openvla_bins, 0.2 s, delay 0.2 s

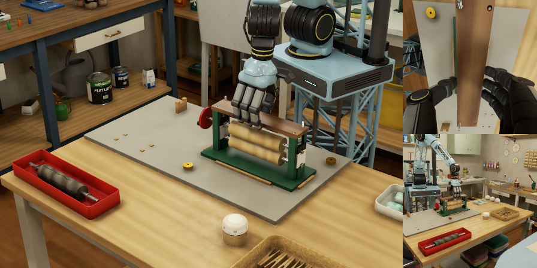R 161 -55 1707, -2 87 48, -65 36 -67, 52, tips 0 -38 175, 30 37 178, 0 37 178, -30 37 178. Base. Camera 936, -2 -88 -47

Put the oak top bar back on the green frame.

128 128 128 128 128 128 93 128 127 127 128 129 128 128 129 128 128 129 128 128 128 128
